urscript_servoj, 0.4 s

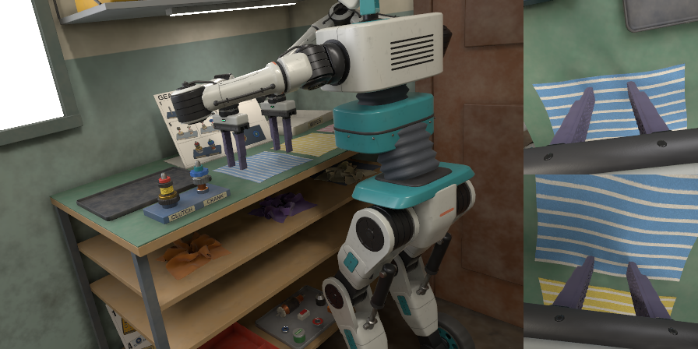R joints 114 -17 -125 77 -53 59 157, 405 113 35, 0 0 -100, 99 15 0, 51. L joints 67 71 -71 120 -98 92 -34, 377 318 36, 0 0 -100, 99 14 0, 51. Torso joints 326. Base. Camera -799 937 429, 81 -49 -31, -55 -83 -14
servoj([1.9865, -0.2892, -2.1833, 1.3411, -0.9226, 1.0308, 2.7370]) # right
rq_move(154) # right
servoj([1.1664, 1.2355, -1.2311, 2.0993, -1.7057, 1.6018, -0.5880]) # left
rq_move(153) # left
set_torso([0.326])
set_base([0.000, 0.000, 0.0000])

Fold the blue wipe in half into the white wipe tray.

servoj([1.9615, -0.2873, -2.1707, 1.3360, -0.9583, 1.0357, 2.7542]) # right
servoj([1.1522, 1.2396, -1.2392, 2.1045, -1.7192, 1.5845, -0.5870]) # left
set_torso([0.325])
